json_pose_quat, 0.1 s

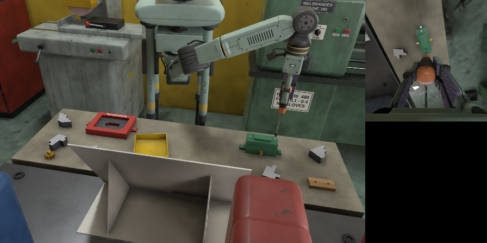R 627 361 1139, 0 0 -100, -91 42 0, 31. Base. Camera 1521 4 1594, -84 2 -54, 0 100 3
{"arm": {"position": [0.627, 0.361, 1.139], "rotation": [0.000, -0.539, 0.842, 0.001], "gripper": 0.031}, "base": [0.000, 0.000, 0.000]}

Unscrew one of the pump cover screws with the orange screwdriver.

{"arm": {"position": [0.625, 0.348, 1.142], "rotation": [0.000, -0.371, 0.929, 0.000], "gripper": 0.022}}
